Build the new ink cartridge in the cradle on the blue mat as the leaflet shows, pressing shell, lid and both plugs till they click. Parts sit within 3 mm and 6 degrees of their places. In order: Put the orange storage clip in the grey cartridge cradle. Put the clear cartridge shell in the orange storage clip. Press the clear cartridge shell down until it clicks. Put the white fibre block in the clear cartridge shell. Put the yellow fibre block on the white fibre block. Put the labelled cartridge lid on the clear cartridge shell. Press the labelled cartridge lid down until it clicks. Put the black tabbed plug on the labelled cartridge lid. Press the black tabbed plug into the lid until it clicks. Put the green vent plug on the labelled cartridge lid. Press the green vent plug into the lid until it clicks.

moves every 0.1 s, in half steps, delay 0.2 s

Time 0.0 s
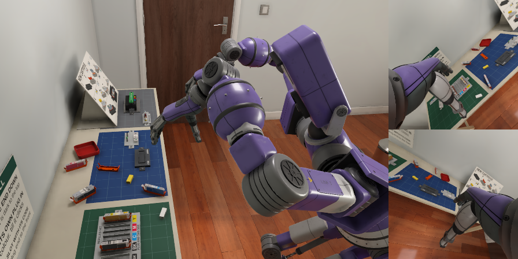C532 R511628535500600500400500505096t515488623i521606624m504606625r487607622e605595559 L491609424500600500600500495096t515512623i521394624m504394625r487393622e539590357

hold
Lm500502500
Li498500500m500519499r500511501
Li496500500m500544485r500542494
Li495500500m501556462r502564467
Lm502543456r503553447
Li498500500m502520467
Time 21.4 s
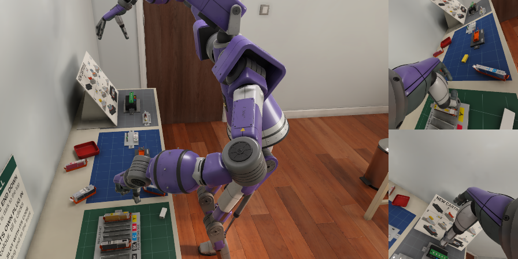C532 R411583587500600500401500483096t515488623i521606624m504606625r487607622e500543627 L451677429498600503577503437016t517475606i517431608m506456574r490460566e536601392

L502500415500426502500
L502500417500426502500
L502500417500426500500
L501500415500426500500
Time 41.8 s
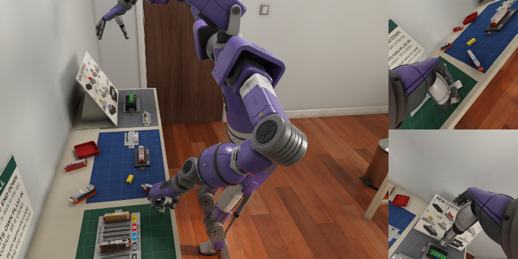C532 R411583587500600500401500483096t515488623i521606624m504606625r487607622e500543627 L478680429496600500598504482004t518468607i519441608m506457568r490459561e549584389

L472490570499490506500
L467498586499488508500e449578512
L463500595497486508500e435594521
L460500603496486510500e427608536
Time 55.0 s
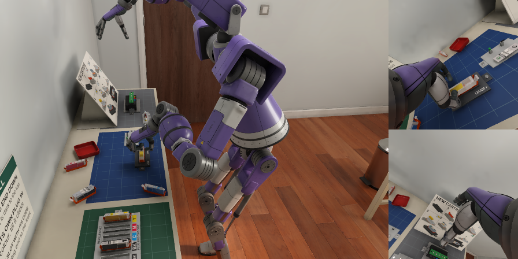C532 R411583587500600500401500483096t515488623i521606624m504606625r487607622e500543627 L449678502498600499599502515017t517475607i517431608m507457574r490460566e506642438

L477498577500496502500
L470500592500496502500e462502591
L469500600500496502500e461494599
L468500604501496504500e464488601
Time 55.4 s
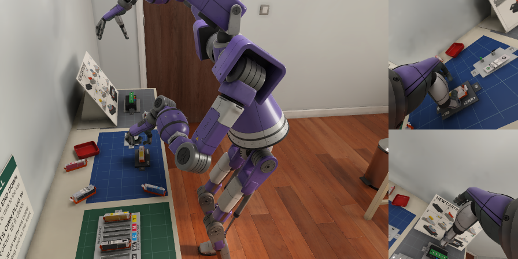C532 R411583587500600500401500483096t515488623i521606624m504606625r487607622e500543627 L444678517497600499598503518017t517475607i517431608m507457574r490460566e500644453

L471498595501496504500e461476587
L477500577500496502500e456466566
L483500554500496502500e464468546
L488500534e479478529
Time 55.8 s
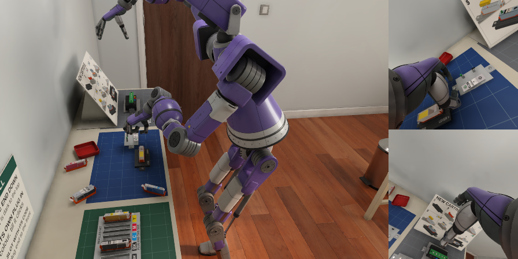C532 R411584587500600500401500483096t515488623i521606624m504606625r487607622e500543627 L438677535495600498598505521017t517475607i517431608m507457574r490460566e491639472

L495500515e492490511
hold
L500500500
hold
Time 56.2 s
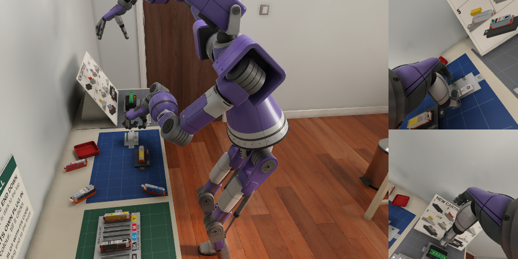C532 R411583587500600500401500483096t515488623i521606624m504606625r487607622e500543627 L436678541495600498597506522017t517475607i517431608m507457574r490460566e488636476

L500502500
L498514500e495496493
L498528498502500500500e490490490
L498538498e487488492
L498544500e490492496
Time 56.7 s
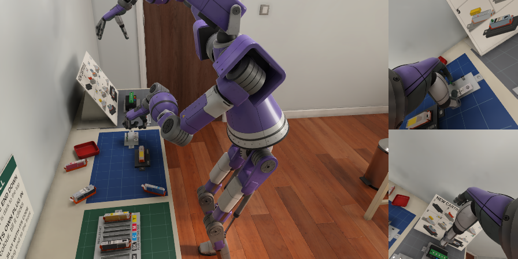C532 R411584587500600500401500483096t515488623i521606624m504606625r487607622e500543627 L436679541495600499597505522017t517475607i517431608m507457574r490460566e487635475

L498538500e496498499
L500526500
L500512500
hold
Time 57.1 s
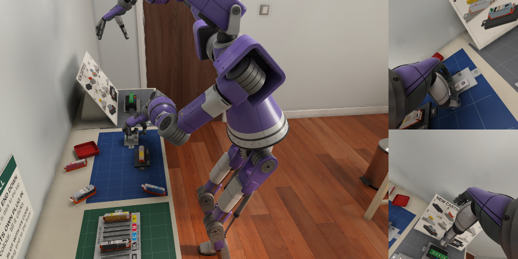C532 R411584587500600500401500483096t515488623i521606624m504606625r487607622e500543627 L436688541495600499597505522017t517475607i517431608m507457574r490460566e486634474

hold
Lt500497499i500503499
Lt500494500i500506500
hold
Li501505500
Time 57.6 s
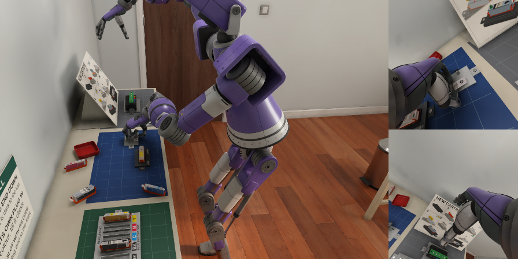C532 R411583587500600500401500483096t515488623i521606624m504606625r487607622e500543627 L436688541495600499597505522013t517473606i517434608m507457574r490460566e486635475

Li501505500
Li501505500
Lt500498500i500505500
Lt500500499i500502499
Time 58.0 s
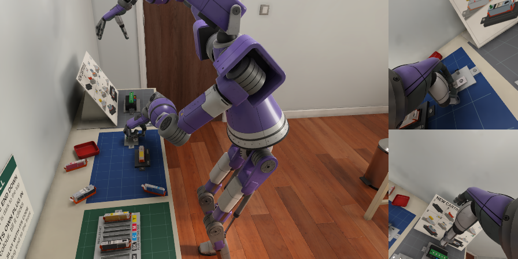C532 R411584587500600500401500483096t515488623i521606624m504606625r487607622e500543627 L436688541495600499597505522007t517470607i518439608m507457574r490460566e486635474

Lt500498498i500503498m500500497r500500497
L500490500
L500474500t501496498i501504498m500500497r500500497
L503458496500502500500i501505498m500500497r500500497
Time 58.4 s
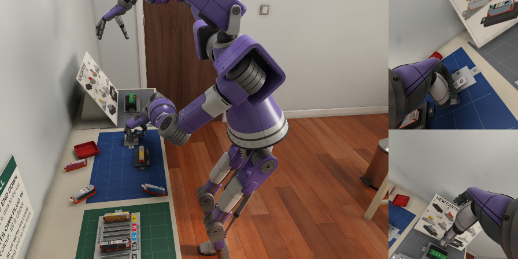C532 R411584587500600500401500483096t515488623i521606624m504606625r487607622e500543627 L436688541495600499597505522006t517469606i518440608m507456572r490460564e486634474

L504452489t500497499m500500497r500500497
L509458473m500500497
L513472458500502500500m500500497r500499498e494496452
L520486445500504500500e501500437
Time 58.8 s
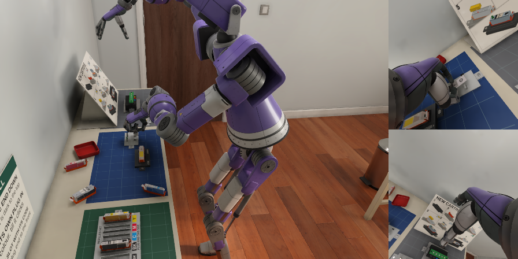C532 R411583587500600500401500483096t515488623i521606624m504606625r487607622e500543627 L437679538494600500598506521006t518469607i518440609m507456568r490460560e485633470

L524494431498504500500e509504426
L528500418498504500500e519506414
L532502410498506500500e525500405
L532502410e529496405
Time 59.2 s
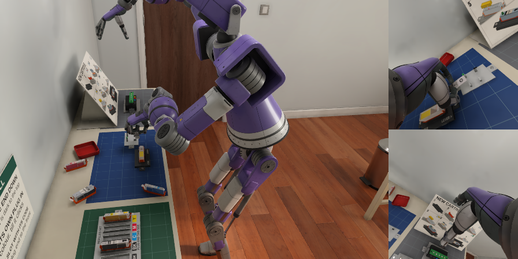C532 R411584587500600500401500483096t515488623i521606624m504606625r487607622e500543627 L442677524494600499598506518006t518469607i518440609m507456566r490459559e486634455

L528502420500504498500e529492416
L521502437500504498500
L514504456
L509512473498502500500
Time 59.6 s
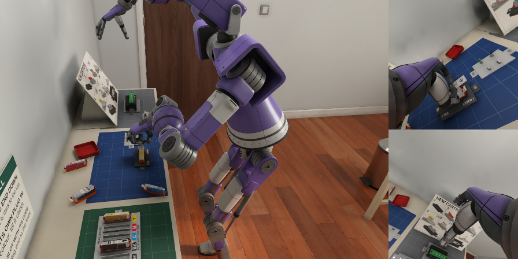C532 R411583587500600500401500483096t515488623i521606624m504606625r487607622e500543627 L448677507494600500599506515006t518469607i518440609m507456566r490459559e492632437

L504516487
L503512494
hold
hold
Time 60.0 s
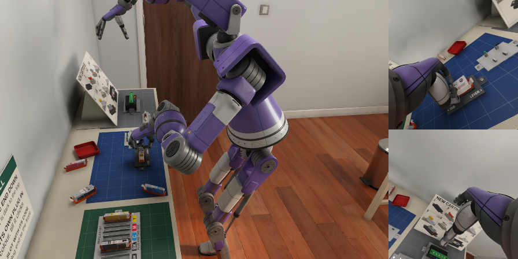C532 R411584587500600500401500483096t515488623i521606624m504606625r487607622e500543627 L449679503494600499599506514006t518469607i518440609m507456566r490459559e495632434

hold
L500502500
L500502498498500500500
L500504498496502499500
L500502500496502501500
L500504500496502501500
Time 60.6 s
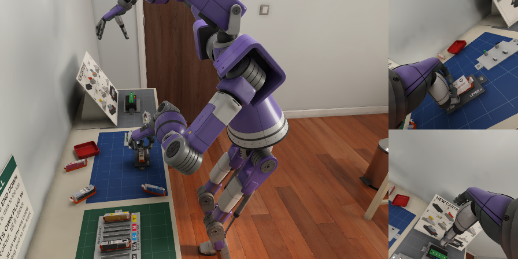C532 R411583587500600500401500483096t515488623i521606624m504606625r487607622e500543627 L449680503495600498599506514006t518469607i518440609m507456566r490459559e495633434

L500504498496500499500
L500508498496500499500
L500510500
hold
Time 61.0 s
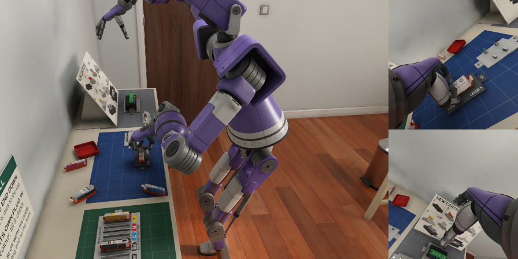C532 R411583587500600500401500483096t515488623i521606624m504606625r487607622e500543627 L449681503494600495599506513006t518469607i518440609m507456566r490459559e494633434

hold
Lt499498499i501506497
hold
Li501505497
Lt500499499i501502499
Lt500501500i500499500
Lt500502500
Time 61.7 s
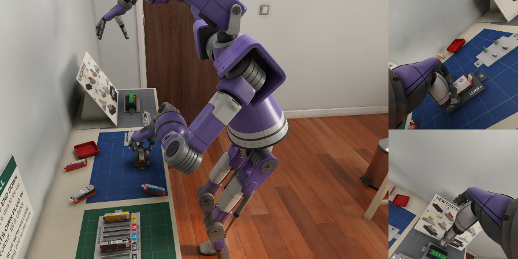C532 R411584587500600500401500483096t515488623i521606624m504606625r487607622e500543627 L449682503494600494599506512006t518469607i518439609m507456566r490459559e495633435

Lt500503500i499497500
Lt500503500
Li500496500m500500501r500500501
Lt499500500m500500504r500501503
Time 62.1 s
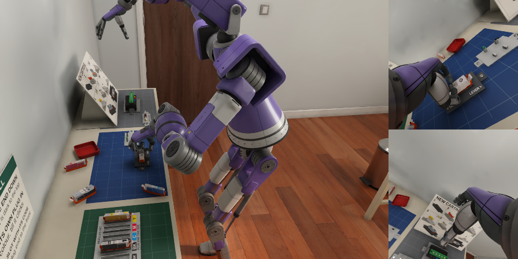C532 R411584587500600500401500483096t515488623i521606624m504606625r487607622e500543627 L449682503494600494599506512010t518471607i518437609m507456566r490459559e495633435

Li500498499m500500506r500501505
L500494500m500500506r500501505
L498490500502500502500i500500499
L498492500504498503500r500500502
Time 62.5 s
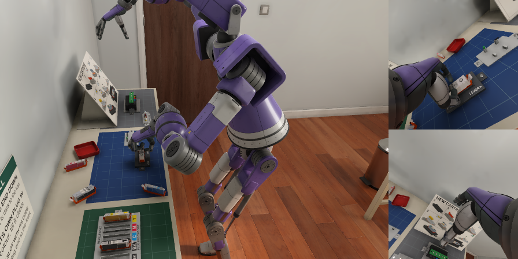C532 R411583587500600500401500483096t515488623i521606624m504606625r487607622e500543627 L449681503494600494599506512011t517472607i518434608m507457572r490460564e495633435

L498498500506494503500m500500501
L500500500506494503500
L500500500506496503500
hold
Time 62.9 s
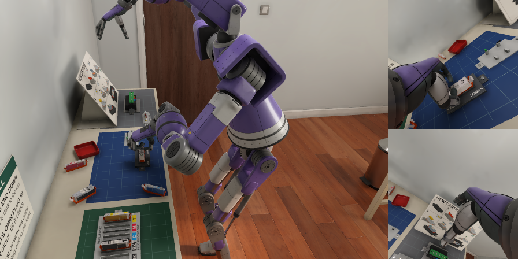C532 R411583587500600500401500483096t515488623i521606624m504606625r487607622e500543627 L449680503492600498598508516011t517472607i518435608m507457574r490460566e496633434

hold
Lt500497500i500503500
Lt500495500i500505500
hold
Li500505500
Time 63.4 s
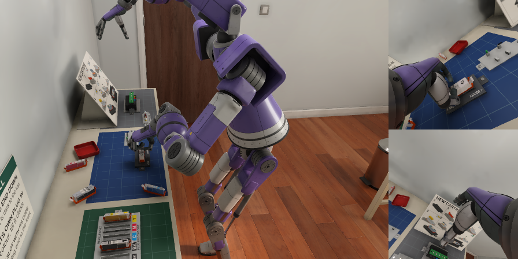C532 R411584587500600500401500483096t515488623i521606624m504606625r487607622e500543627 L449680503492600499598508516008t517469607i518437608m507457574r490460566e496634434

Li500505500
Lt500499500i500505500
Lt500498500i500505500
Lt500497500i500505500
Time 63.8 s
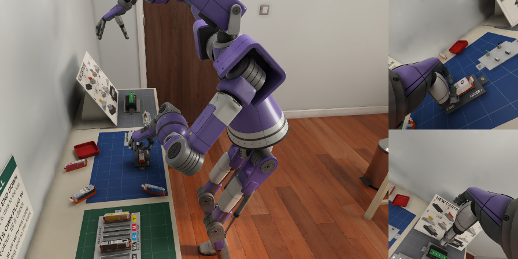C532 R411583587500600500401500483096t515488623i521606624m504606625r487607622e500543627 L449680503492600499598508516002t517466607i518443608m507457574r490460566e496634434

Lt501497500i501505500
Lt500496500
L500502500
L500508500t500496500e496498501
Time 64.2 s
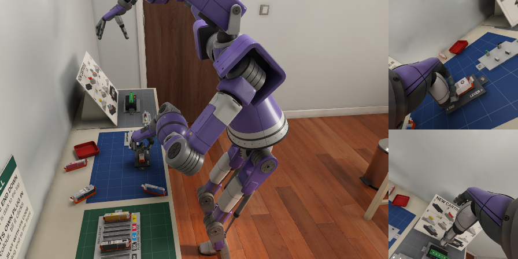C532 R411583587500600500401500483096t515488623i521606624m504606625r487607622e500543627 L449680503492600499598508516000t518463607i519448608m507457574r490460566e496634434

L500514500500498500500t500495500
L498516500t500500499
L500524498t501495497i501506496m500500499r500500499
L500530498t502490494i502511493m500500497r500500497
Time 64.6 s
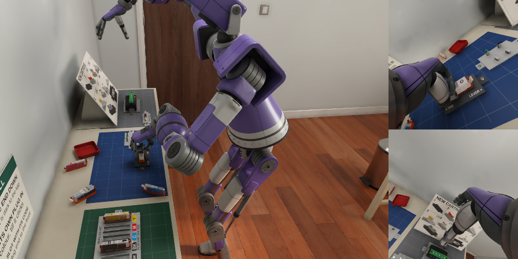C532 R411583587500600500401500483096t515488623i521606624m504606625r487607622e500543627 L449681503491600499598509517000t517460606i519448608m507457574r490460566e496634434

L500532498t503486492i503514491
L500530498t503486493m500500497r500500497
Lm500500497r500500497
L503528496i503513494m500500497
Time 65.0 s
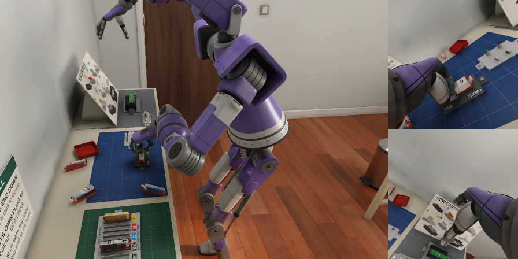C532 R411583587500600500401500483096t515488623i521606624m504606625r487607622e500543627 L448682503490600500598510517000t517460603i520450605m507457571r490460563e496634434

Lm500500497r500500497
Lm500500497r500500497
Lm500500497
L503526496r500499498
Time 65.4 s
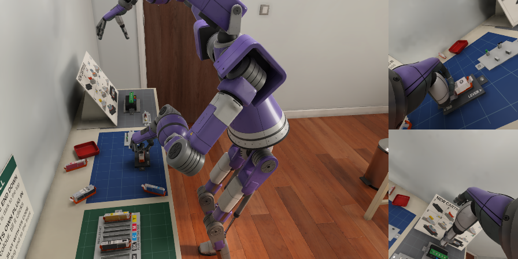C532 R411584587500600500401500483096t515488623i521606624m504606625r487607622e500543627 L448682503490600500598510517000t517460603i520450605m507456567r490460559e496634434

L503516496t502491497i501507496m500500501r500500501
L503502496t501500501i499497500m499499504r500500505
L502490498t500507503i498490502m499500506r500500507
L499480504t500508503i497490502m499500506r500501506
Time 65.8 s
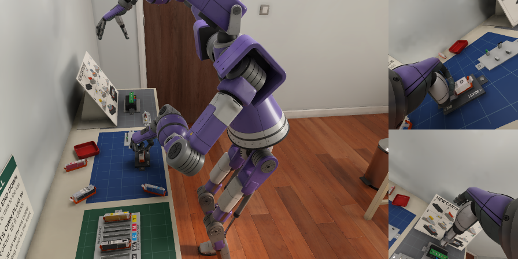C532 R411584587500600500401500483096t515488623i521606624m504606625r487607622e500543627 L449682503491600499598509517000t517459604i520449606m507456567r490460559e496634434

L491476517m500500502r500500504e481490515
L483480529m500500502e475492528
L474488542i500499500m500500502e472498544
L470496554e472502554
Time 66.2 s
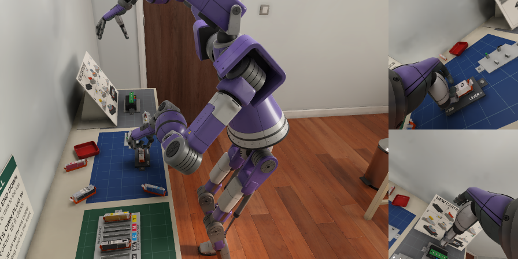C532 R411583587500600500401500483096t515488623i521606624m504606625r487607622e500543627 L446678507492600499598509517004t517467607i518439608m506456572r490460566e493633437

L461498570e467500571
L453500581e467496586
L450500589e470494592
L450500589500500498500e473488595
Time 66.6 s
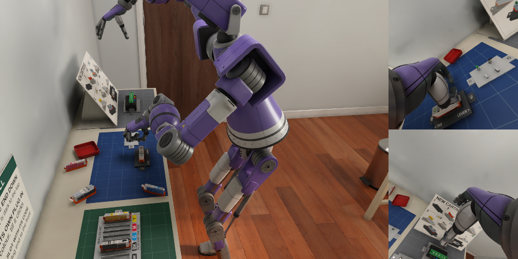C532 R411583587500600500401500483096t515488623i521606624m504606625r487607622e500543627 L439677520492600498598508517004t517467607i518439608m506456574r490460566e486633451

L456500580e473480585
L462500568e472468570
L470502554e480472555
L477504539e491484543
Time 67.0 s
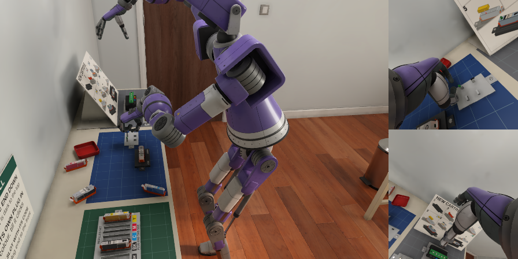C532 R411583587500600500401500483096t515488623i521606624m504606625r487607622e500543627 L428677538493600498598507517004t517467607i518439608m506456574r490460566e480628470

L486512524
L494518513
L497512506
hold
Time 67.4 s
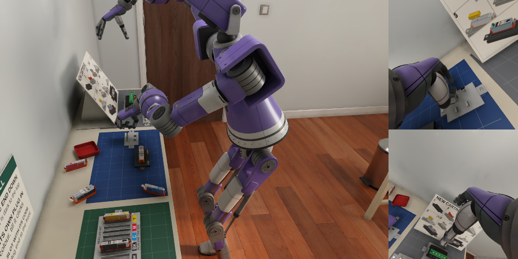C532 R411583587500600500401500483096t515488623i521606624m504606625r487607622e500543627 L426680543493600498598507517004t517467607i518439608m506456574r490460566e480626477

hold
hold
L500510502
L499520504
L499526506
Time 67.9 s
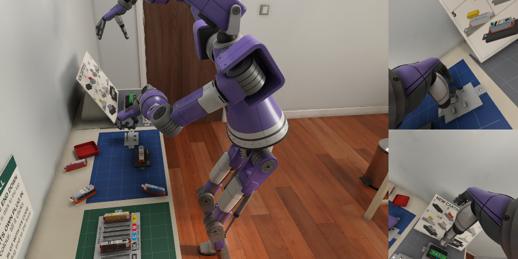C532 R411583587500600500401500483096t515488623i521606624m504606625r487607622e500543627 L426680543493600499598507517004t517467607i518439608m506456574r490460566e480627477

L499524504
L501520504
L502516502502500498500
hold
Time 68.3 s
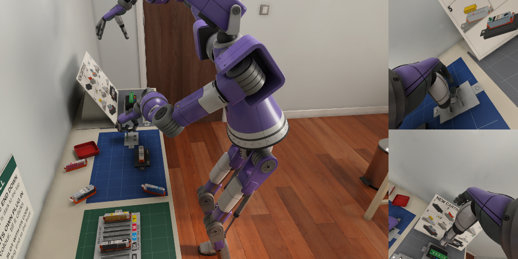C532 R411583587500600500401500483096t515488623i521606624m504606625r487607622e500543627 L425685544493600498598507517004t517467607i518439608m506456574r490460566e481628479

L498504498500500500500
hold
hold
Lt500497500i500503500
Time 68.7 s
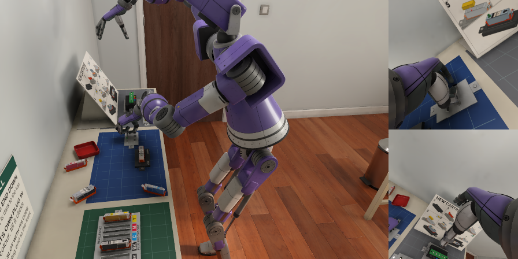C532 R411583587500600500401500483096t515488623i521606624m504606625r487607622e500543627 L426687544493600499598507517004t517467607i518439608m506456574r490460566e482629479

Lt500495500i500505500
hold
Li500505500
Lt501503500i501505500
Li501505499
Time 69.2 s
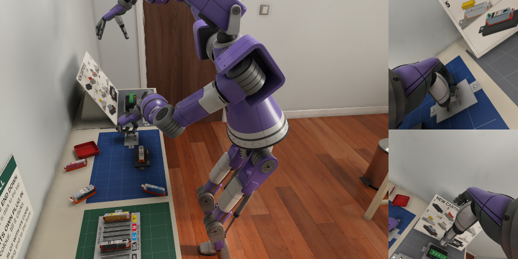C532 R411583587500600500401500483096t515488623i521606624m504606625r487607622e500543627 L426687544493600499598507517000t517463607i518443608m506456574r490460566e482629479

Lt500500499i500502499
Lt500495498i500503498m500500498r500500497
L502498500m500500497
L500492500i500503498m500500497
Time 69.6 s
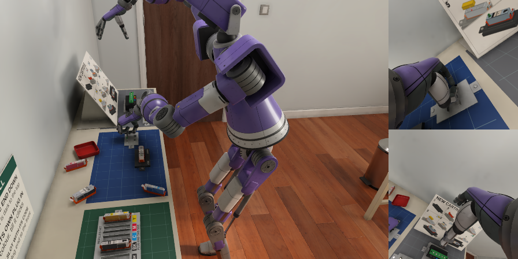C532 R410584587500600500401500483096t515488623i521606624m504606625r487607622e500543627 L425687544493600499598507517000t518465607i519447608m506456574r490460566e482629479

L500482500i501504498m500500497r500500497
L500468500m500500497
L502458498m500500497r500500497
L506456491t500496498m500500497r500500497e487486480
